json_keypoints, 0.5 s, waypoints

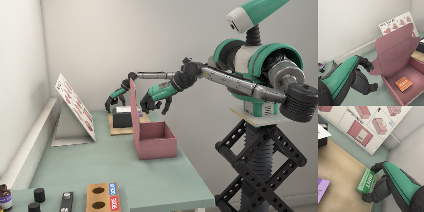R 614 -520 885, 1 0 -100, 100 4 1, 71, tips 15 4 124, 24 90 125, 6 90 125, -9 40 63, -21 39 57. L 502 212 1074, 8 -38 -92, -98 16 -15, 44, tips 14 -18 124, 24 -76 125, 6 -76 125, -10 -40 67, -21 -39 60. Base. Camera 685 1295 1377, -17 -95 -25, -98 18 -1
{"right": {"points": [613.4, -519.7, 1005.4, 568.9, -522.0, 885.1, 659.7, -518.0, 885.8], "thumb": [15.2, 4.1, 124.3], "index": [23.5, 90.1, 125.4], "middle": [6.2, 89.8, 125.4], "ring": [-9.4, 40.3, 63.1], "little": [-21.3, 39.3, 57.0]}, "left": {"points": [492.1, 256.9, 1184.4, 470.8, 216.7, 1068.9, 532.8, 206.8, 1078.4], "thumb": [14.5, -17.6, 124.5], "index": [23.9, -76.1, 125.2], "middle": [6.0, -76.1, 125.4], "ring": [-10.1, -40.4, 66.5], "little": [-21.0, -38.9, 59.8]}, "base": [0.0, 0.0, 0.000]}

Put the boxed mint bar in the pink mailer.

{"right": {"points": [613.2, -520.4, 1090.4, 576.3, -522.6, 970.1, 652.4, -519.4, 970.8], "thumb": [15.9, 15.1, 124.3], "index": [22.9, 83.2, 125.5], "middle": [6.3, 82.9, 124.6], "ring": [-10.4, 40.2, 58.6], "little": [-20.8, 39.8, 53.1]}, "left": {"points": [491.9, 255.7, 1184.6, 470.4, 216.5, 1068.7, 532.7, 206.2, 1078.2], "thumb": [14.6, -17.3, 124.5], "index": [23.9, -76.3, 125.3], "middle": [6.0, -76.3, 125.4], "ring": [-10.3, -41.2, 67.2], "little": [-20.7, -38.8, 59.8]}, "base": [0.5, 0.1, 0.000]}
